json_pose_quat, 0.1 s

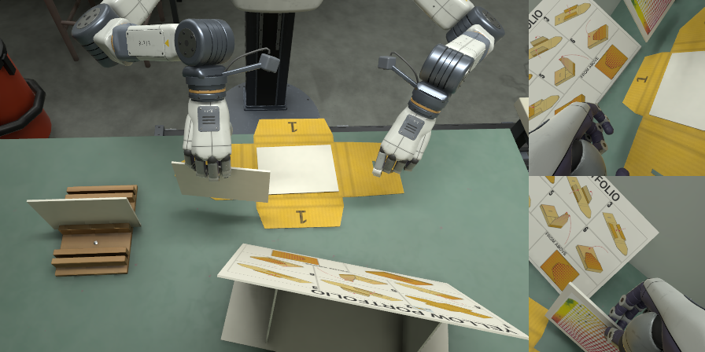R 670 -144 183, 6 0 -100, 100 1 6, 0, tips 17 40 124, 23 54 126, 5 53 125, -13 50 122, -27 49 109. L 607 195 91, -4 3 -100, -81 58 5, 30, tips 16 -16 107, 16 -78 107, 6 -43 74, -10 -40 66, -21 -39 60. Camera 1067 -108 832, -50 5 -86, 5 100 3
{"right": {"position": [0.670, -0.144, 0.183], "rotation": [0.021, 0.705, 0.709, 0.018], "gripper": 0.000, "thumb": [0.017, 0.040, 0.124], "index": [0.023, 0.054, 0.126], "middle": [0.005, 0.053, 0.125], "ring": [-0.013, 0.050, 0.122], "little": [-0.027, 0.049, 0.109]}, "left": {"position": [0.607, 0.195, 0.091], "rotation": [0.012, 0.456, -0.890, -0.021], "gripper": 0.030, "thumb": [0.016, -0.016, 0.107], "index": [0.016, -0.078, 0.107], "middle": [0.006, -0.043, 0.074], "ring": [-0.010, -0.040, 0.066], "little": [-0.021, -0.039, 0.060]}}

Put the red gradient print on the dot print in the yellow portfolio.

{"right": {"position": [0.636, -0.102, 0.171], "rotation": [0.074, 0.690, 0.717, 0.062], "thumb": [0.016, 0.059, 0.116], "index": [0.020, 0.041, 0.120], "middle": [0.005, 0.049, 0.123], "ring": [-0.012, 0.047, 0.121], "little": [-0.027, 0.050, 0.109]}, "left": {"middle": [0.006, -0.043, 0.075]}}
